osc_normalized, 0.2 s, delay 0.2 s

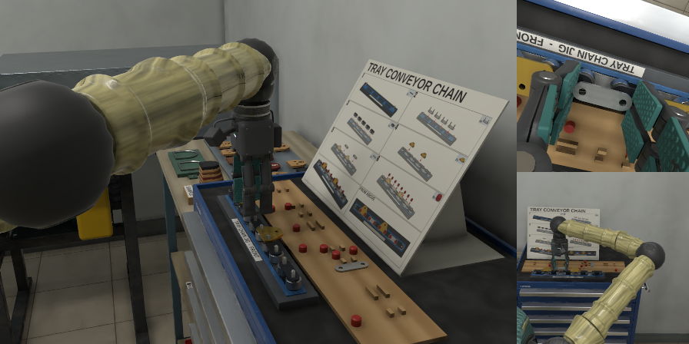R 697 -92 1031, 0 0 -100, -12 99 0, 51. Camera 568 -935 1400, 15 92 -35, 99 -17 -1

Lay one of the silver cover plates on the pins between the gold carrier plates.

[0.000, -0.001, -0.024, -0.015, -0.011, -0.012, 0.27]
